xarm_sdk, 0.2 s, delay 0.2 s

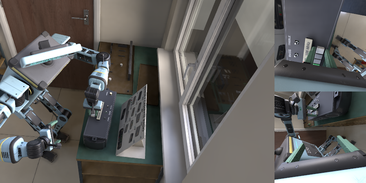R 394 -327 232, -5 85 -52, 37 -47 -80, 108. L 483 -67 137, 0 0 -100, -96 -26 0, 31. Base. Camera 939 -900 1461, -15 65 -75, 92 36 13
right.set_servo_cartesian([393.8, -327.2, 232.3, -123.0, -16.9, 14.0])
right.set_gripper_position(836)
left.set_servo_cartesian([483.1, -66.7, 137.5, -179.9, 0.2, -74.7])
left.set_gripper_position(243)
base.move(0.0, 0.0, 0.0)

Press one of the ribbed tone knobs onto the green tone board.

right.set_servo_cartesian([393.7, -327.2, 232.3, -123.0, -16.9, 14.0])
left.set_servo_cartesian([480.1, -32.0, 165.3, -180.0, 0.4, -70.0])
left.set_gripper_position(239)
base.move(0.1, 0.1, 0.0)
